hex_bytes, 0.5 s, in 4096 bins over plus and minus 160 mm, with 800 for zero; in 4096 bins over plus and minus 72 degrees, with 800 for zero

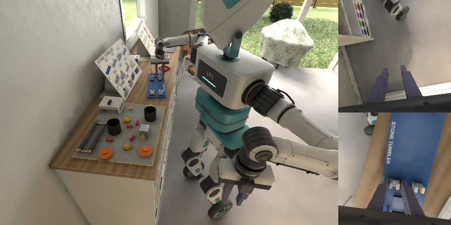R -52 707 1257, 0 100 1, -100 0 -8, 33. L 205 573 274, 0 100 0, 99 0 -16, 32. Base. Camera 750, 1 64 77, 100 -2 0

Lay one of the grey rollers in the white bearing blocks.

8CA8754E27E87FA808BDD800800800800800800BF3800800800
